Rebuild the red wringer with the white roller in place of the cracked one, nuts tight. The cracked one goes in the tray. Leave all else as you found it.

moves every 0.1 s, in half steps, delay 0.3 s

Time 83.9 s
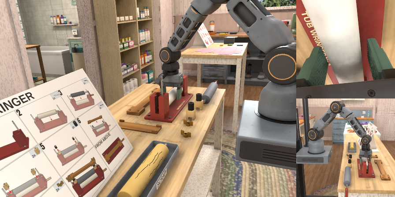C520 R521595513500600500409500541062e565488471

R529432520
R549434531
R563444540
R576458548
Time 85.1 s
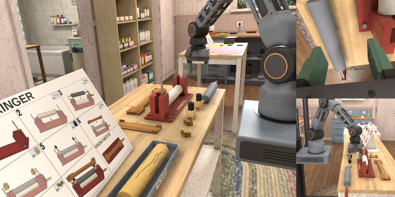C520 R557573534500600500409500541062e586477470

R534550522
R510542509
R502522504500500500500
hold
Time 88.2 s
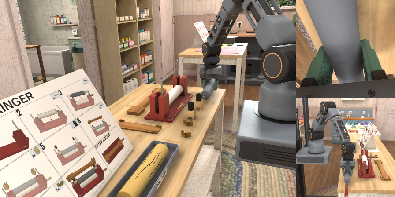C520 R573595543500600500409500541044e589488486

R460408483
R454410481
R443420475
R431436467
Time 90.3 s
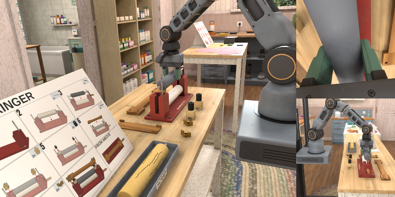C520 R523574516500600500409500541044e573480466

R501530502
R501530502
R499526503
R499520503
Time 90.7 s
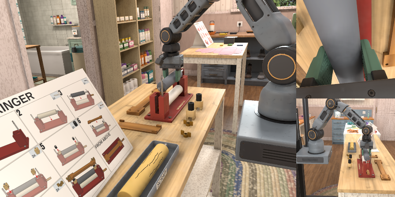C520 R523577516500600500409500541044e572481467

R499516503
R501512502
R501508502
hold
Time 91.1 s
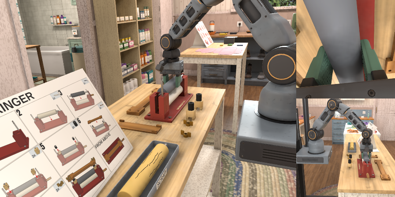C520 R523583516500600500409500541044e570483468

hold
R499500503
hold
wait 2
R499504503500500500510
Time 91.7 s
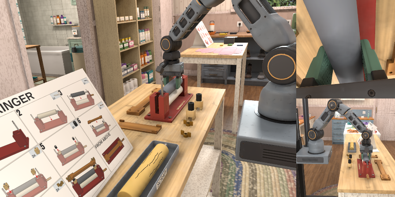C520 R523584516500600500409500541044e570484469

R499504503500500500506
hold
hold
hold
hold
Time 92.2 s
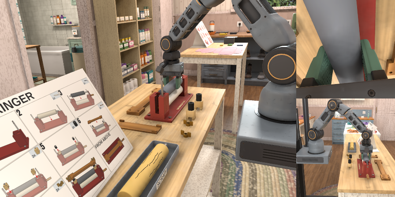C520 R523584516500600500409500541048e570484469

R499494503
R499474503
R498448501
R500426500
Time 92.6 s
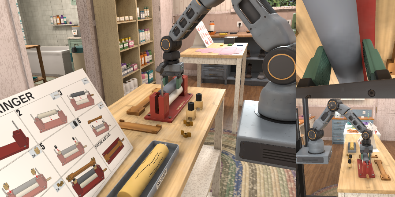C520 R523584516500600500409500541050e570484469

R504424485496500502500
R518452451491500504500
R529486422489500505500
R533510411487500506500
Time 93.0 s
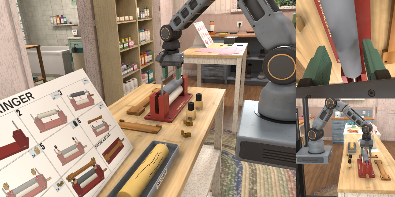C520 R523570516500600500409500541050e573480465

R532526409486500504500
R532540414486500504500
R531548416487500506500
R530550419487500506500
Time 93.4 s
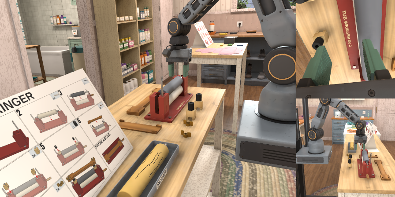C520 R529568498496600492409499541050e582473456

R526550430488500503500
R515550460
R505542487
R502524499498500501500
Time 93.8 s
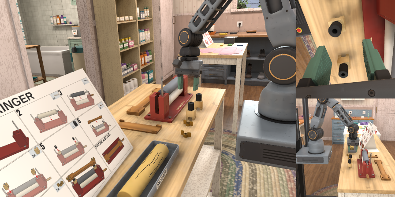C520 R536578480492598483409500541050e586470450

R501508502
hold
hold
R499522503
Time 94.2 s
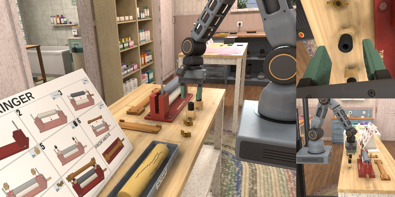C520 R537584476491598481409500541050e583471451

R499540503
R499552503
R499552503
R499546503
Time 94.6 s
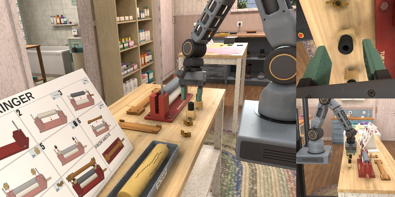C520 R537587476491598481409500541050e582472452

R499534503
R501518502
hold
hold
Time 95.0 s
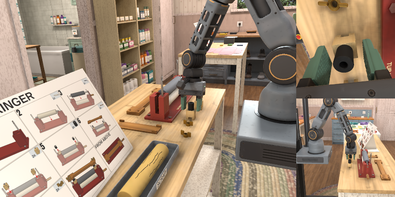C520 R537597476492598481409500541050e575476458

hold
R499504503500500500460
R499504503500500500460
R499502503500500500460
hold
R499502503500498500460
